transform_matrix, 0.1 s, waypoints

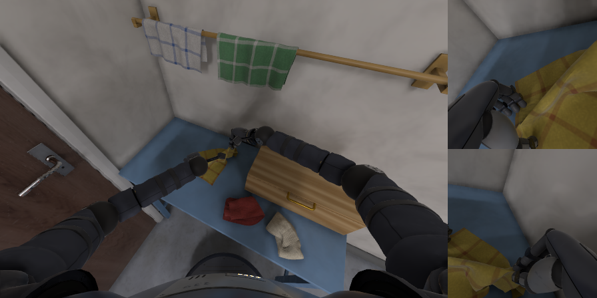R 635 -38 93, 2 30 -95, 91 39 14, 0, tips 15 36 125, 20 49 125, 4 48 125, -13 47 122, -27 49 110. L 557 119 18, 5 -2 -100, -91 -42 -4, 48, tips 15 -15 124, 21 -79 125, 4 -78 125, -13 -79 121, -27 -81 109. Base. Head 0 52. Camera 125 0 720, 61 0 -79, 0 -100 0
right matrix: -0.414 0.910 0.017 0.635 0.870 0.391 0.300 -0.038 0.267 0.139 -0.954 0.093; gripper: 0.000; thumb: 0.015 0.036 0.125; index: 0.020 0.049 0.125; middle: 0.004 0.048 0.125; ring: -0.013 0.047 0.122; little: -0.027 0.049 0.110
left matrix: 0.414 -0.909 0.050 0.557 -0.910 -0.415 -0.018 0.119 0.037 -0.038 -0.999 0.018; gripper: 0.048; thumb: 0.015 -0.015 0.124; index: 0.021 -0.079 0.125; middle: 0.004 -0.078 0.125; ring: -0.013 -0.079 0.121; little: -0.027 -0.081 0.109
base: 0.000 0.000 0.000
head: 0.000 0.909

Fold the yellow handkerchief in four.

right matrix: -0.412 0.911 0.018 0.635 0.872 0.388 0.299 -0.038 0.265 0.139 -0.954 0.093; thumb: 0.017 0.056 0.119; index: 0.020 0.040 0.121; middle: 0.005 0.044 0.123
left matrix: 0.414 -0.909 0.042 0.558 -0.910 -0.415 -0.018 0.119 0.034 -0.030 -0.999 0.016; index: 0.022 -0.079 0.126; little: -0.028 -0.080 0.110
base: 0.000 0.000 0.001
